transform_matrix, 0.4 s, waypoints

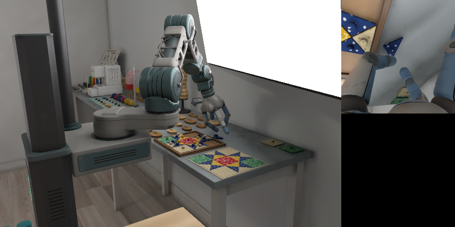R 596 112 55, 30 -13 -95, 88 -35 33, 17, tips 0 -18 158, 124 0 138, 0 18 158, -124 0 138. Base. Camera -245 -963 465, 46 85 -24, 87 -48 -3
matrix: 0.375 0.878 0.298 0.596 0.927 -0.350 -0.135 0.112 -0.014 0.327 -0.945 0.055; gripper: 0.017; thumb: 0.000 -0.018 0.158; index: 0.124 0.000 0.138; middle: 0.000 0.018 0.158; ring: -0.124 0.000 0.138
base: 0.000 0.000 0.000

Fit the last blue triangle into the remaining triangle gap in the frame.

matrix: 0.048 0.999 -0.019 0.592 0.999 -0.048 -0.001 0.123 -0.002 -0.019 -1.000 0.057; thumb: 0.000 -0.019 0.158; index: 0.123 0.000 0.138; ring: -0.123 0.000 0.139
